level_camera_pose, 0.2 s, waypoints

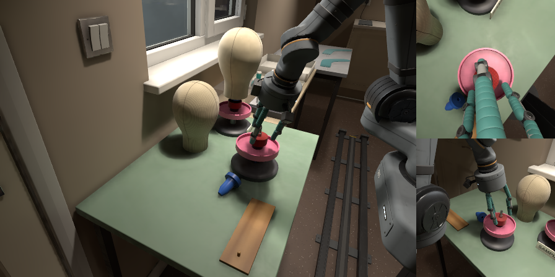R 178 408 683, -10 95 29, 66 -16 74, 70. Camera 546, 2 54 84, 100 -4 0
R545602421490595529566484574070

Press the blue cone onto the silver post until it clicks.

R544595417489595529566485574063
